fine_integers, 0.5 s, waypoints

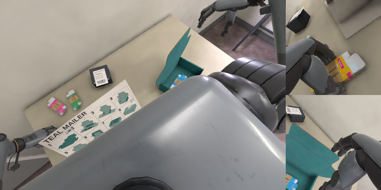R 305 -523 1199, 0 1 -100, 94 35 0, 84, tips 17 -4 124, 28 96 125, 6 98 124, -17 97 121. L 417 382 816, 0 0 -100, -20 98 0, 54, tips 17 -12 123, 27 -83 125, 6 -83 124, -16 -82 121. Base. Head -34 68. Camera 97 -33 1570, 31 -21 -93, -56 -83 0
30476,-52291,119938,-17885,-25783,-103,8399,1658,-352,12363,2812,9635,12454,560,9760,12437,-1707,9685,12116,41737,38175,81608,-3096,31245,64,5382,1669,-1230,12338,2682,-8264,12467,560,-8259,12415,-1572,-8194,12126,0,0,0,-6003,11885

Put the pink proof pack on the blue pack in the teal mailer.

30534,-52265,119940,-17875,-25673,-108,8456,1674,-391,12366,2856,9651,12452,560,9774,12433,-1754,9700,12115,41737,38175,85608,-3144,31243,98,3882,1698,-2382,12230,2588,-7449,12405,560,-7882,12387,-1578,-8013,12110,-5,0,4,-6007,11885
